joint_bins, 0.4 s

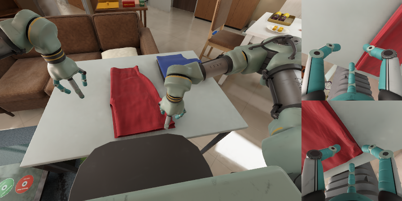R joints 94 37 -105 131 -125 94 35, 365 -138 44, 0 0 -100, -86 -52 0, 63, tips 0 -40 146, 32 18 146, -35 20 147. L joints 98 45 -91 101 -121 115 -12, 500 244 151, 0 0 -100, 87 -49 0, 64, tips 0 40 147, 35 -20 147, -34 -20 147. Torso joints 253. Base. Head -9 52. Camera 100 -11 531, 61 -9 -79, -15 -99 0

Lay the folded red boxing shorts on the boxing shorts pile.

138 126 133 111 143 132 109 118 128 127 128 128 128 128 128 128 128 128 128 128 128 128 128 128 115 128 128 128 128 128 128 128 128 128 128 128 128 128 128 128
